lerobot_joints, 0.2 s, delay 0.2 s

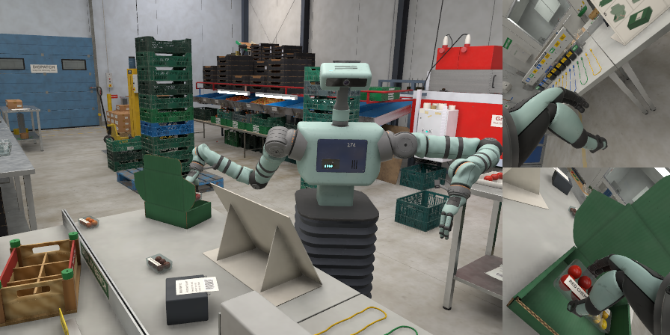R joints -37 15 96 103 113 -118 -8, -95 -624 111, 0 0 -100, 87 -49 0, 48, tips 13 10 104, 17 70 105, 4 71 105. L joints 17 90 -20 131 91 -57 29, 377 290 165, 0 2 -100, -82 58 1, 58, tips 13 -4 105, 18 -75 105, 4 -74 105. Torso joints 319. Base. Camera 1564 -266 655, -97 -5 -24, -6 100 1
{"right_j1.pos": -37.3, "right_j2.pos": 14.9, "right_j3.pos": 95.9, "right_j4.pos": 102.5, "right_j5.pos": 112.8, "right_j6.pos": -117.7, "right_j7.pos": -8.1, "right_grip.pos": 60, "right_thumb_x.pos": 13.0, "right_thumb_y.pos": 9.5, "right_thumb_z.pos": 104.4, "right_index_x.pos": 17.4, "right_index_y.pos": 70.4, "right_index_z.pos": 105.0, "right_middle_x.pos": 3.8, "right_middle_y.pos": 70.7, "right_middle_z.pos": 105.3, "left_j1.pos": 16.6, "left_j2.pos": 89.6, "left_j3.pos": -20.4, "left_j4.pos": 130.6, "left_j5.pos": 90.9, "left_j6.pos": -56.6, "left_j7.pos": 29.1, "left_grip.pos": 72, "left_thumb_x.pos": 12.5, "left_thumb_y.pos": -3.8, "left_thumb_z.pos": 104.7, "left_index_x.pos": 17.5, "left_index_y.pos": -74.7, "left_index_z.pos": 105.1, "left_middle_x.pos": 3.7, "left_middle_y.pos": -74.5, "left_middle_z.pos": 105.2, "t1.pos": 318.7, "forward.pos": 0.0, "left.pos": 0.0, "turn_left.pos": 0.0}

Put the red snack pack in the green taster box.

{"right_j1.pos": -35.0, "right_j2.pos": 13.6, "right_j3.pos": 95.9, "right_j4.pos": 101.5, "right_j5.pos": 109.3, "right_j6.pos": -116.6, "right_j7.pos": -10.9, "right_grip.pos": 42, "right_thumb_x.pos": 13.6, "right_thumb_y.pos": 20.7, "right_thumb_z.pos": 103.4, "right_index_x.pos": 17.0, "right_index_y.pos": 64.2, "right_index_z.pos": 104.6, "right_middle_x.pos": 4.0, "right_middle_y.pos": 66.4, "right_middle_z.pos": 104.1, "left_j1.pos": 16.7, "left_j2.pos": 89.5, "left_j3.pos": -20.5, "left_j4.pos": 130.6, "left_j5.pos": 90.9, "left_j6.pos": -56.7, "left_j7.pos": 29.2, "left_grip.pos": 73, "left_thumb_x.pos": 12.6, "left_thumb_y.pos": -3.5, "left_thumb_z.pos": 104.7, "left_index_x.pos": 17.5, "left_index_y.pos": -74.7, "left_index_z.pos": 104.9, "left_middle_x.pos": 3.8, "left_middle_y.pos": -74.3, "left_middle_z.pos": 105.1, "t1.pos": 318.8, "forward.pos": 0.0, "left.pos": 0.0, "turn_left.pos": 0.0}
